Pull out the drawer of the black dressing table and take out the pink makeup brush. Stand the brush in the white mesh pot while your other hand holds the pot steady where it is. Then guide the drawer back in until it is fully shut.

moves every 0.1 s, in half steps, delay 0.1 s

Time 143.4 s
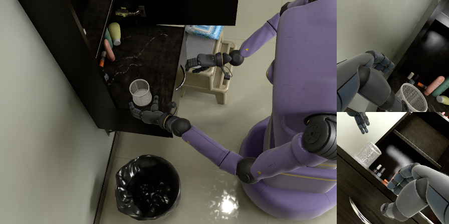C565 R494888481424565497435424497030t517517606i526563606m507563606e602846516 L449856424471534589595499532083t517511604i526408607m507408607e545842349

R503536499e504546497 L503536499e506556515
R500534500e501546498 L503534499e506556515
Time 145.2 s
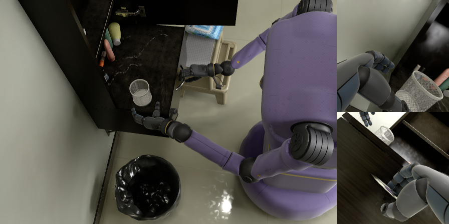C565 R486907480423564497436423497028t517517606i526561606m507561606e595863511 L449867424470534589595500532083t517511604i526408607m507408607e549862355

Rm500502501
Rm500503501
Rt500505500i500497501m500497501
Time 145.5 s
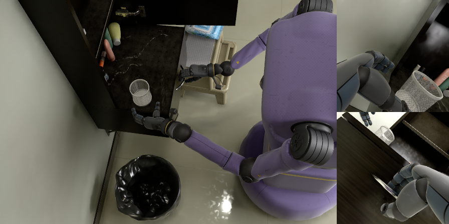C565 R485906480423564497436423497028t517517606i526561606m507561606e594863511 L449867424470534589595500532083t517511604i526408607m507408607e549862355

hold
Rt500505500i500496501m500496501
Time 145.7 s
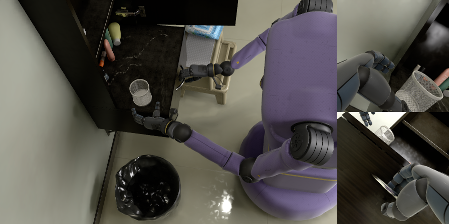C565 R485907480423564497436423497024t517519606i526559606m507559606e594863511 L449867424470534589595500532083t517511604i526408607m507408607e549862355

Rt500505500i500496500m500496500
Rt500504500i500495500m500495500
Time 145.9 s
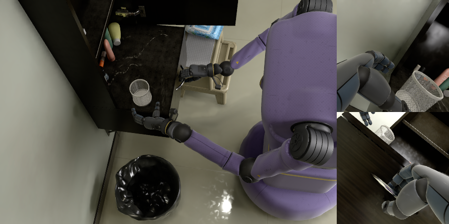C565 R485907480423564497436423497018t517523606i526556607m507556607e594863511 L449867424470534589595500532083t517511604i526408607m507408607e549862355

Rt500504500i500495500m500495500
Rt500504500i500495500m500495500
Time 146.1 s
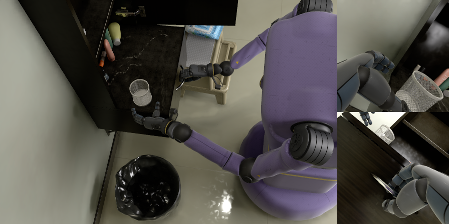C565 R485907480423564497436423497012t517525606i526553606m507553606e594863511 L449867424470534589595500532083t517511604i526408607m507408607e549862355

Rt500505500i500495500m500495500
Rt500505500i500497500m500495500
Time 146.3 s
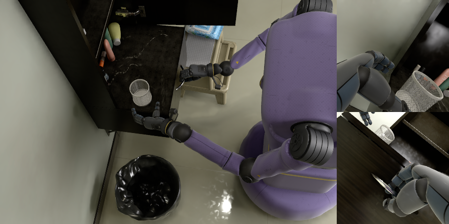C565 R485907481423564497436423497007t517528606i526550607m507550607e594863511 L449867424470534589595500532083t517511604i526408607m507408607e549862355

Rt500505500i500501500m500495500
Rt500505500m500494500
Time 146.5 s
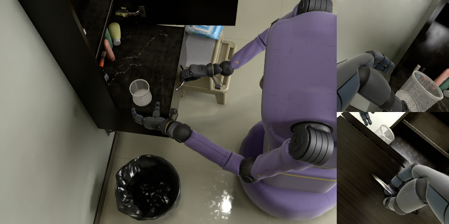C565 R485907481423564497436423497003t517531606i526549607m507549607e594863511 L449867424470534589595500532083t517511604i526408607m507408607e549862355

Rt500505500
Rt500503499i500497499m500498499
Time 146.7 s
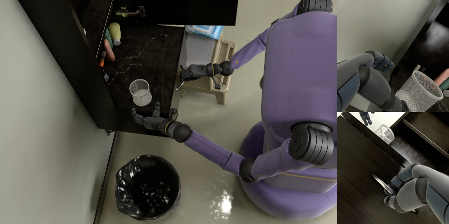C565 R485907481423564497436423497001t517533606i526549607m507549607e594863511 L449867424470534589595500532083t517511604i526408607m507408607e549862355

Rt501513494i500489494m500493497
R505498498t503524487i500481489m500489495
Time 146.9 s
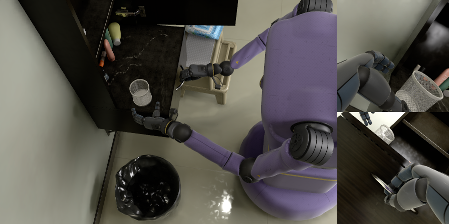C565 R485907481423564497436423497000t518536605i526548607m507548607e594863511 L449867424470534589595500532083t517511604i526408607m507408607e549862355

R514498496t504531480i500475483m500486492
R524496495t504528482i500477484m500487493
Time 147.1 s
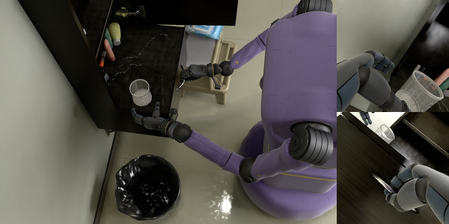C565 R485907481423564498436423497000t518539603i526547606m507547606e594863511 L449867424470534589595500532083t517511604i526408607m507408607e549862355

R536494493
R549494490i500477485
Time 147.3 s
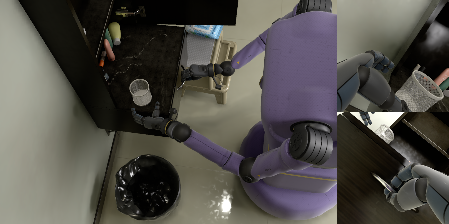C565 R486907480423564498436423498000t518540603i526546606m507546606e595863511 L449867424470534589595500532083t517511604i526408607m507408607e549862355

R567494487
R577492485
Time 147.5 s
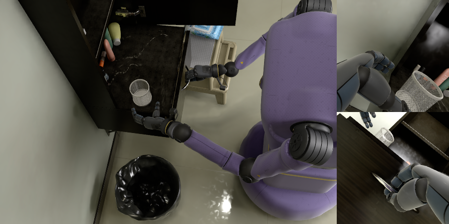C565 R492907479424564498436424498000t518540603i526545605m507545605e598863512 L449867424470534589595500532083t517511604i526408607m507408607e549862355

R584492485
R588492485
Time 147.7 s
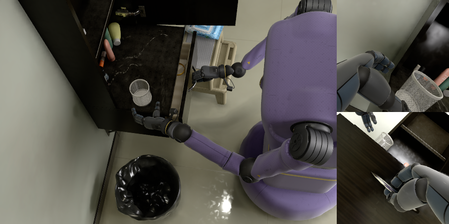C565 R500907478424565498436424498000t518540603i526545605m507545605e605863513 L449867424470534589595500532083t517511604i526408607m507408607e549862355

R591492484
R591492484
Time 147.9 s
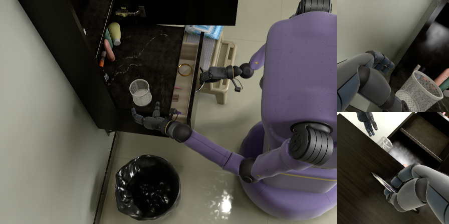C565 R510907476424565497436424498000t518540603i526545605m507545605e611862515 L449867424470534589595500532083t517511604i526408607m507408607e549862355

R588492485
R588492485
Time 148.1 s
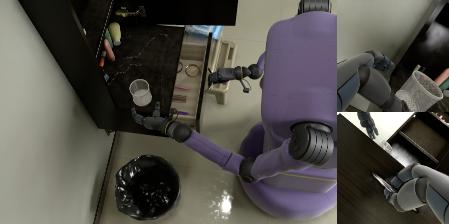C565 R519907475424565497436424498000t518540603i526545605m507545605e618861516 L449867424470534589595500532083t517511604i526408607m507408607e549862355

R588492485
R588492485
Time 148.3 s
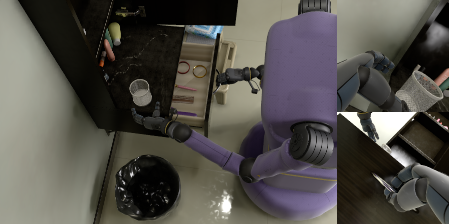C565 R528908473424565497435424498000t518540603i526545605m507545605e623859517 L449867424470534589595500532083t517511604i526408607m507408607e549862355

R586492486
R581492486
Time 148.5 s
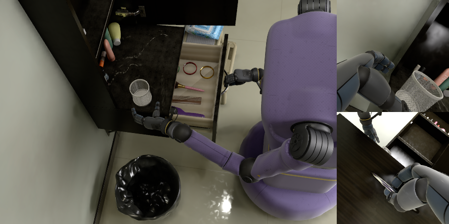C565 R539908471424565497435424498000t518540603i526545605m507545605e630856519 L449867424470534589595500532083t517511604i526408607m507408607e549862355

R565492490
R545492493
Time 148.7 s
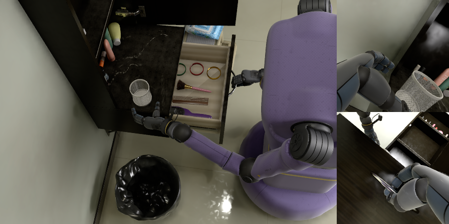C565 R546908470424565497435424498000t518540603i526545605m507545605e634854519 L449867424470534589595500532083t517511604i526408607m507408607e549862355

R523492497
hold
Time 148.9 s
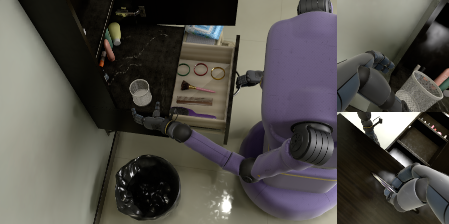C565 R548908470424565497435424498000t518540603i526545605m507545605e635854519 L449867424470534589595500532083t517511604i526408607m507408607e549862355

hold
R503490499t503521488i500484490m500492496
Rt501508497i500494497m500497499
Rt500499500i500501500m500501500
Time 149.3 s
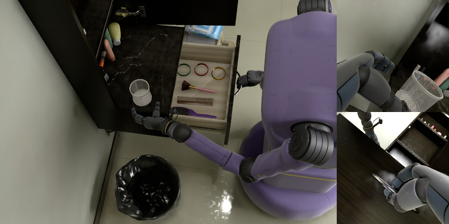C565 R549908470424565497436424498000t518538603i526545605m507545605e635854519 L449867424470534589595500532083t517511604i526408607m507408607e549862355

Rt500497500i500503500m500503500
Rt500496500i500505500m500505500
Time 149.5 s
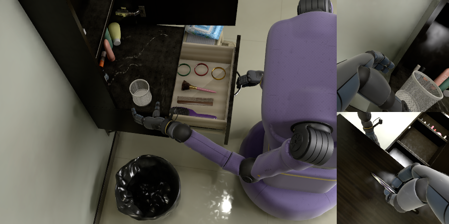C565 R549907470424564497436423497000t518536604i526547606m507547606e635853519 L449867424470534589595500532083t517511604i526408607m507408607e549862355

Rt500486501i500514500m500512500
R502494501t499483501i500515500m500511501
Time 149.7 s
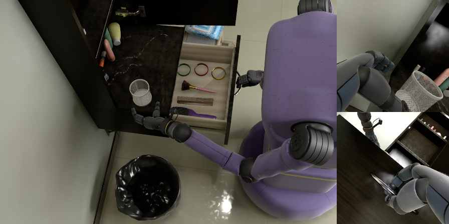C565 R549907470423564497436423497000t518533604i526549606m507549606e635853520 L449867424470534589595500532083t517511604i526408607m507408607e549862355

R504494500t499486501i500509501m500508501
R513484501t499494501m500505501
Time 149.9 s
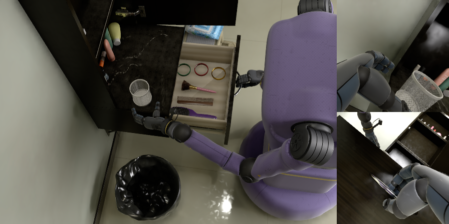C565 R549907470424564497436424497019t517523605i526557605m507557605e635853520 L449867424470534589595500532083t517511604i526408607m507408607e549862355

R524472502t500499501m500504501
R530454503t500501500m500502500
